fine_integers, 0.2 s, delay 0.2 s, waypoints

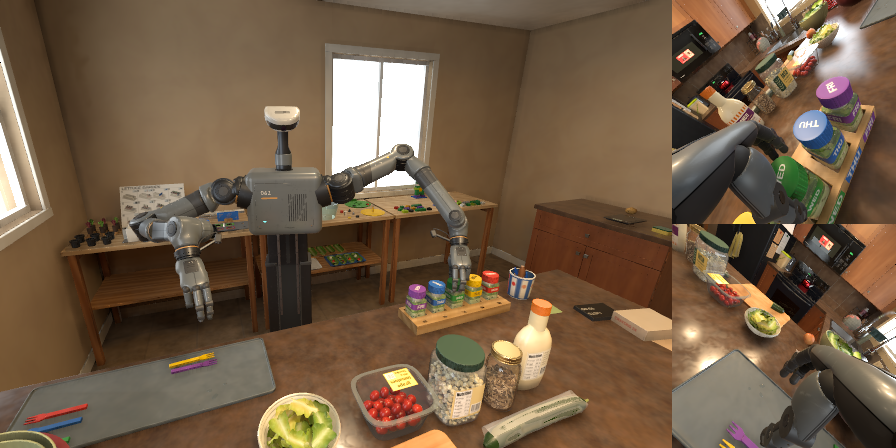R 520 -217 203, 1 1 -100, 94 35 1, 70, tips 17 3 124, 27 90 125, 6 90 125, -13 40 67. L 325 611 124, 0 1 -100, -98 22 0, 69, tips 17 -4 123, 27 -90 125, 6 -90 125, -13 -40 67. Base. Camera 1322 38 701, -94 12 -32, 13 99 1
52031,-21717,20331,17888,25824,191,7005,1721,338,12369,2747,8954,12461,560,9032,12455,-1311,4027,6653,32513,61114,12352,-19554,24439,149,6936,1713,-411,12341,2750,-8990,12486,560,-9005,12489,-1312,-4036,6650,0,0,0

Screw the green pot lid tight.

52060,-21627,20370,17988,25785,142,7033,1735,347,12372,2761,8940,12459,560,9051,12457,-1321,4026,6664,32520,61496,12635,-19639,24536,-35,5604,1717,-1215,12342,2730,-8382,12484,560,-8219,12491,-1314,-4037,6659,5,0,3
